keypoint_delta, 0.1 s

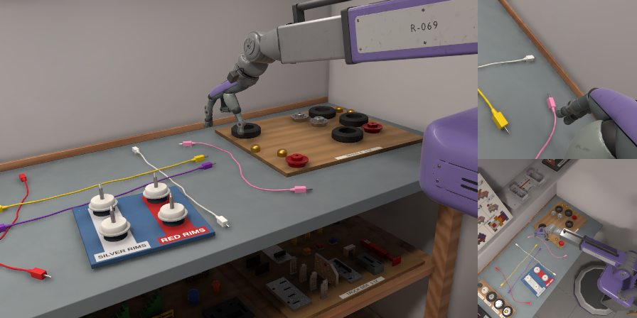R -51 372 1156, -1 100 -1, -77 0 63, 92, tips 15 -6 122, 23 100 120, 6 102 123, -9 32 78, -19 32 70. Base. Camera 447, -1 37 93, 100 3 0

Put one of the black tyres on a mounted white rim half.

R524499550503500500498499507t500500500i500500500m500500500r500500499l500500500
